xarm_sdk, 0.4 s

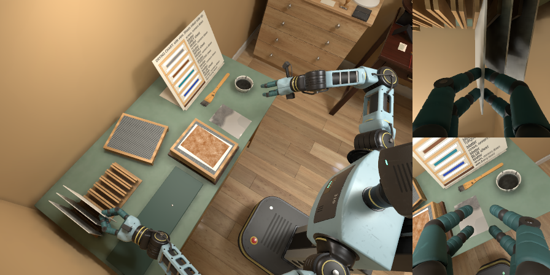R 502 -301 1051, 67 -5 -74, -38 -88 -28, 24, tips 18 -20 131, 19 20 131, -19 20 131, -19 -20 131. L 730 475 960, 98 15 -9, -15 99 0, 0, tips 18 7 130, 19 -6 130, -19 -7 131, -19 6 130. Base. Camera 387 402 1853, 22 -40 -89, -83 -56 4
right.set_servo_cartesian([502.3, -300.9, 1050.7, -159.4, -37.4, -36.0])
right.set_gripper_position(181)
right.move_thumb(18.2, -19.8, 131.2)
right.move_index(18.6, 20.2, 131.1)
right.move_middle(-18.6, 19.8, 131.0)
right.move_ring(-18.6, -19.8, 130.6)
left.set_servo_cartesian([729.9, 474.5, 959.7, -179.5, 84.8, -171.0])
left.set_gripper_position(0)
left.move_thumb(18.1, 7.1, 130.1)
left.move_index(18.6, -5.8, 130.1)
left.move_middle(-18.6, -6.8, 130.5)
left.move_ring(-18.6, 6.2, 130.2)
base.move(0.0, 0.0, 0.0)

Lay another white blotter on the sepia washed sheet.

right.set_servo_cartesian([502.4, -301.0, 1050.7, -159.3, -37.4, -36.1])
right.set_gripper_position(184)
right.move_thumb(18.2, -19.5, 131.2)
right.move_index(18.6, 20.4, 131.2)
right.move_middle(-18.6, 19.4, 130.4)
right.move_ring(-18.6, -19.4, 130.5)
left.set_servo_cartesian([719.5, 473.7, 977.2, -182.7, 85.1, -178.7])
left.move_thumb(18.1, -7.0, 123.0)
left.move_index(18.6, 14.6, 118.8)
left.move_middle(-18.6, 15.5, 117.7)
left.move_ring(-18.6, -15.4, 117.1)
base.move(-0.1, -0.1, 0.0)
